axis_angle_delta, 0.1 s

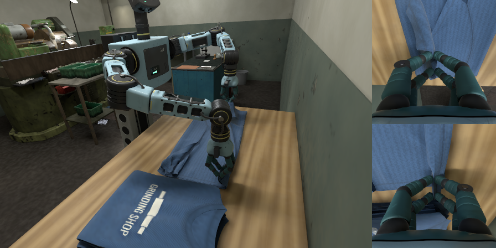R 566 -333 60, 3 0 -100, 100 7 3, 0, tips 18 -8 131, 19 8 131, -19 8 129, -19 -7 129. L 456 137 133, 0 1 -100, -100 -7 0, 0, tips 19 6 131, 19 -10 131, -19 -7 132, -19 8 131. Base. Camera 727 -846 536, -43 77 -47, 89 46 -6

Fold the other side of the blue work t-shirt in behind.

right position: -1.2 -0.2 -0.6; rotation: 0.31 -0.95 0.00 1.8; thumb: 0.0 2.2 -1.3; index: 0.0 -3.2 -2.1; middle: 0.0 -2.7 -1.7; ring: 0.0 2.6 -1.7
left position: -3.5 -0.3 -1.7; rotation: -0.18 0.98 -0.08 0.3; gripper: 0.1; thumb: 0.0 -2.4 -1.4; index: 0.0 3.3 -2.1; middle: 0.0 3.2 -2.2; ring: 0.0 -3.2 -2.2
base: 0.0 0.0 0.0
